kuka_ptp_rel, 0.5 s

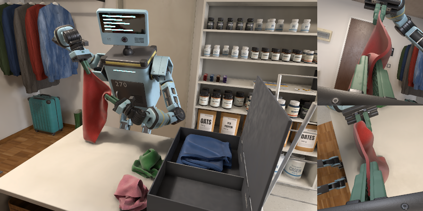R joints 156 28 -111 90 -38 68 -33, 482 -49 1230, 3 47 -88, 100 -7 0, 3. L joints 52 30 -33 99 -26 50 -89, 487 67 1105, 3 -88 47, -100 -3 1, 9. Torso joints 443. Base. Camera 1453 667 1467, -90 -28 -35, -31 95 4

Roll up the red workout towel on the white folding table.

R: GRIP(0.0)
L: PTP_REL {A1 -0.24, A2 -0.01, A3 0.11, A4 0.25, A5 0.01, A6 -0.15, A7 -0.11}
L: GRIP(22.4)
